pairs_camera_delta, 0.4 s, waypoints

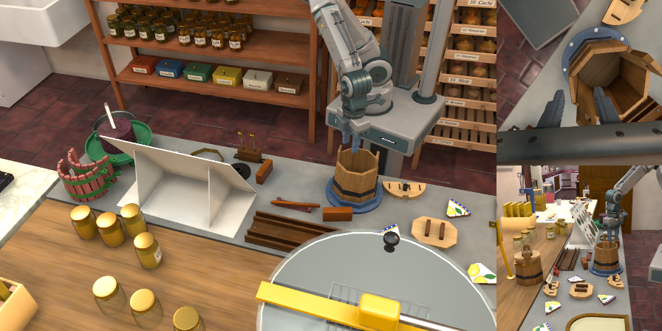R 323 -67 1437, 8 73 68, 41 60 -69, 40. Base. Camera 1127, -8 -73 -68

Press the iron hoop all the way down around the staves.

position x=+4 y=+34 z=+34 rotation rx=+0.2 ry=-0.3 rz=-0.5 | base forward=+0 left=+0 turn_left=+0.0
